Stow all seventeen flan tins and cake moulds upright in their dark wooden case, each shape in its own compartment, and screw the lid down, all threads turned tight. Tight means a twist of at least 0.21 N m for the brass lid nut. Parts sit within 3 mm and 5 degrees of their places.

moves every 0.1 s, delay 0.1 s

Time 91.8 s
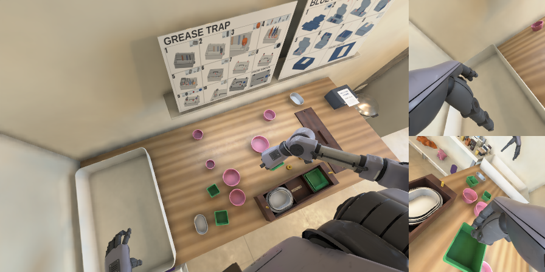C567 R575696296510599505413512452000t515540623i521552625m505552624r488543556l472540551e638602259 L433680215493599511552512415096t515512623i526395624m505394625r484394622l460398603e500624128 E469568

B497498500
B491492500
B482483500
B473474500
B464466500
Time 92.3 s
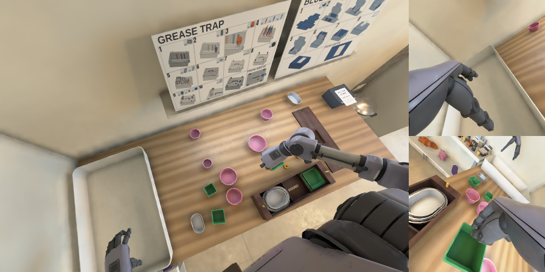C568 R582702288510599505413512452000t515540623i521552625m505552624r488543556l472540551e645607251 L440686207493599511552512415096t515512623i526395624m505394625r484394622l460398603e507629120 E469568

B459461499
B455457499
R500500500 B453455500
B453455500
B456458500
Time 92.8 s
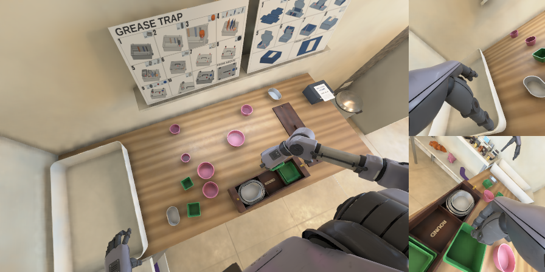C568 R584698291510599505413512453000t515540623i521552625m505552624r488543556l472540551e646604254 L442682212494599511551512415096t515512623i526395624m505394625r484394622l460398603e507625124 E469568

B461463500
B468469500
B476477500
B485485500
hold
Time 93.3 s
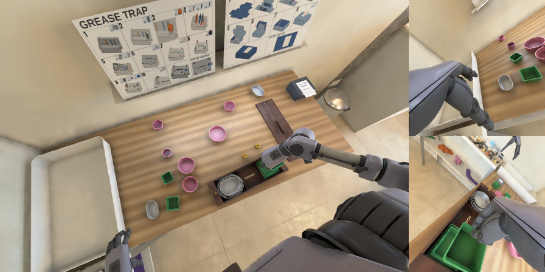C568 R577698292510599505413512452000t515540623i521552625m505552624r488543556l472540551e638604256 L435683212494599511551512415096t515512623i526395624m505394625r484394622l460398603e500626126 E469568

hold
hold
hold
hold
hold
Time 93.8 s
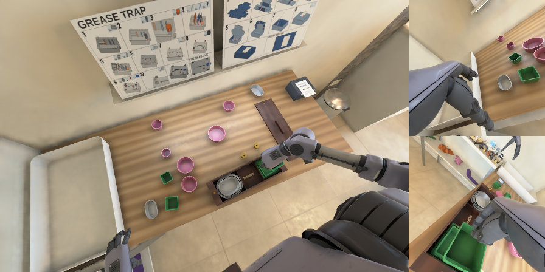C567 R575699295510599505413512452000t515540623i521552625m505552624r488543556l472540551e637605258 L432683214493599511551512415096t515512623i526395624m505394625r484394622l460398603e499627128 E469568

hold
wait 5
R500506500499502502500
R499513499497503503500
R499518498497503504500
R499520499497503504500
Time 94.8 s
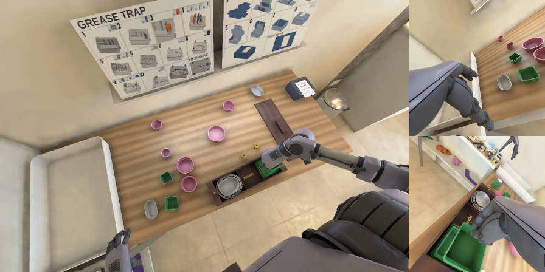C567 R575702295508600503412509454000t515540623i521552625m505552624r488543556l472540551e636609256 L432684214493599511551512415096t515512623i526395624m505394625r484394622l460398603e499627128 E469568

R500521500498503503500
R500522500499502502500
R500521499
R500519500
R500515500
